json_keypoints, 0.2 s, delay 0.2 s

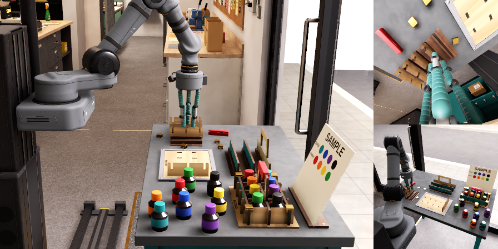R 498 228 73, 0 0 -100, -1 -100 0, 27. Base. Camera 442 -1533 620, 3 95 -30, 100 -2 2
{"arm": {"points": [498.1, 228.3, 193.4, 497.7, 251.7, 73.4, 497.4, 204.7, 73.4]}, "base": [0.0, 0.0, 0.000]}

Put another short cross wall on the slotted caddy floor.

{"arm": {"points": [497.4, 229.7, 165.2, 496.8, 239.5, 45.2, 496.7, 219.5, 45.3]}, "base": [0.0, 0.1, 0.000]}
